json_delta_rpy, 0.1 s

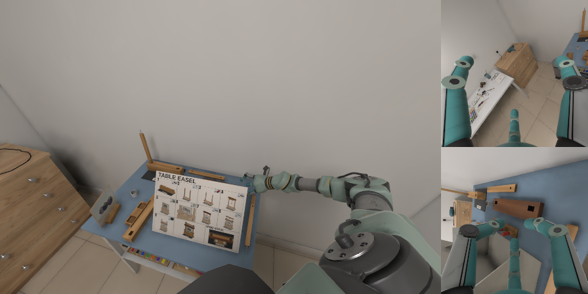R 524 -465 116, 73 30 -62, -61 -12 -78, 40, tips 0 -28 147, 24 14 147, -24 14 147. L 215 592 665, 95 9 -30, 8 -100 -4, 142, tips 0 82 147, 71 -41 147, -71 -41 147. Base. Head -32 36. Camera 98 -47 800, 68 -42 -60, -53 -85 0

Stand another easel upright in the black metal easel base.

{"right": {"position": {"x": -5.0, "y": -0.1, "z": -1.7}, "rotation": {"roll": 2.0, "pitch": 1.1, "yaw": -3.3}}}
